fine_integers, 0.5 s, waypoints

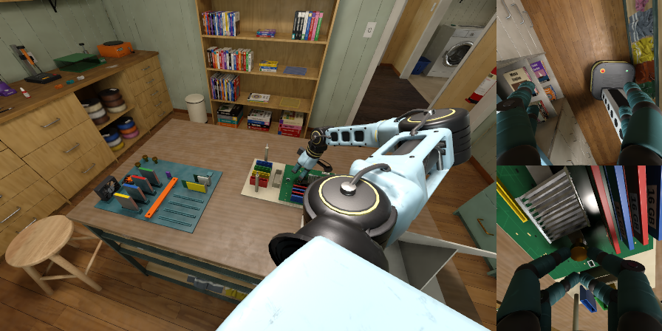R 238 -652 73, 21 -3 -98, 10 99 0, 19, tips 19 -18 130, 19 17 130, -19 6 127, -19 -6 127. L 299 356 232, 0 0 -100, 0 -100 0, 112, tips 19 66 131, 19 -66 131, -19 -66 131, -19 66 131. Base. Head -55 44. Camera 97 -69 661, 41 -59 -70, -82 -57 0
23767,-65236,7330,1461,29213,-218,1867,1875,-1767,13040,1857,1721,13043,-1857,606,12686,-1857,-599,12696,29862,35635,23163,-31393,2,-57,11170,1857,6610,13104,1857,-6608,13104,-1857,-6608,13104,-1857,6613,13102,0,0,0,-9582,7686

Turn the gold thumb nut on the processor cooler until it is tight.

22931,-66519,7363,17340,23902,-2018,411,1861,-1171,12842,1857,860,12691,-1857,256,12536,-1857,-249,12546,29912,35677,23133,-31404,4,-35,11170,1857,6610,13104,1857,-6608,13104,-1857,-6608,13104,-1857,6613,13102,17,-2,1,-9579,7686
